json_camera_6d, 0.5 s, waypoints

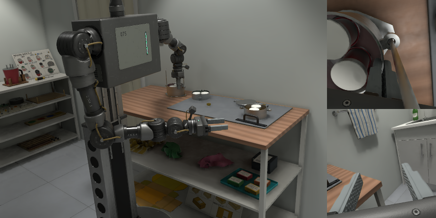R 257 64 1354, 100 -7 -1, 2 32 -95, 64. L 107 -153 2236, 6 94 32, 36 28 -89, 3. Base. Camera 1438, -7 -95 -32
{"right": {"position": [0.257, 0.064, 1.354], "rotation": [-0.070, -0.946, -0.318, 0.018, 0.317, -0.948], "gripper": 0.064}, "left": {"position": [0.107, -0.153, 2.236], "rotation": [0.929, -0.172, 0.326, 0.364, 0.278, -0.889], "gripper": 0.003}, "base": [0.000, 0.000, 0.000]}

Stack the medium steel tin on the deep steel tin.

{"right": {"position": [0.257, 0.064, 1.354], "rotation": [-0.071, -0.946, -0.318, 0.017, 0.317, -0.948], "gripper": 0.064}, "left": {"position": [0.107, -0.158, 2.235], "rotation": [0.929, -0.172, 0.326, 0.364, 0.278, -0.889], "gripper": 0.014}, "base": [0.000, 0.000, 0.000]}
